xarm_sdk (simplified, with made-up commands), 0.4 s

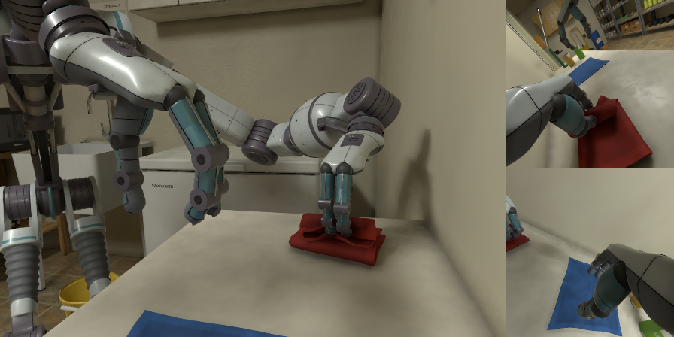R 790 119 167, 7 3 -100, 86 51 8, 74, tips 21 11 153, 30 105 155, 6 105 155. L 702 438 47, 10 -14 -98, -51 84 -17, 3, tips 25 -51 150, 30 -77 155, 6 -73 153. Camera 1134 24 259, -85 48 -19, 50 87 -3
right.set_servo_cartesian([790.3, 118.9, 166.9, 175.5, 0.4, 120.5])
right.set_gripper_position(530)
right.move_thumb(21.2, 10.6, 153.4)
right.move_index(30.0, 105.3, 154.7)
right.move_middle(5.6, 105.1, 154.5)
left.set_servo_cartesian([702.2, 437.5, 47.3, -170.0, 0.6, -148.6])
left.set_gripper_position(22)
left.move_thumb(24.8, -51.3, 150.4)
left.move_index(30.5, -77.0, 155.1)
left.move_middle(6.0, -72.6, 153.5)

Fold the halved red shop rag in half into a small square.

right.set_servo_cartesian([790.3, 118.7, 166.9, 175.5, 0.4, 120.5])
right.set_gripper_position(532)
right.move_thumb(21.3, 10.4, 153.4)
right.move_index(29.9, 105.0, 154.7)
right.move_middle(5.6, 105.3, 154.6)
left.set_servo_cartesian([703.2, 437.7, 47.4, -169.9, 0.6, -148.6])
left.set_gripper_position(19)
left.move_thumb(22.3, -42.2, 150.4)
left.move_index(29.5, -79.0, 152.6)
left.move_middle(5.9, -83.1, 153.5)
